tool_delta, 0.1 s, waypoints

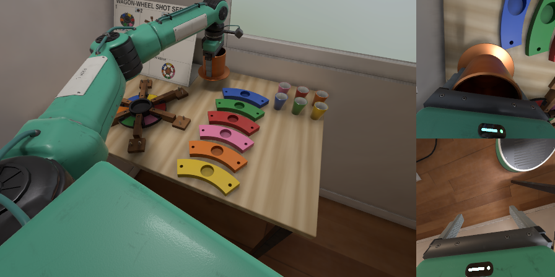R 547 346 -82, 0 100 0, -85 0 52, 110. L 21 429 742, 0 100 1, -36 1 -93, 92. Base. Head 32 50. Camera 1314, 0 77 64, 100 0 0

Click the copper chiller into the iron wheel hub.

R500501499500500500500 L490639496499501501490 B500500500 E499500
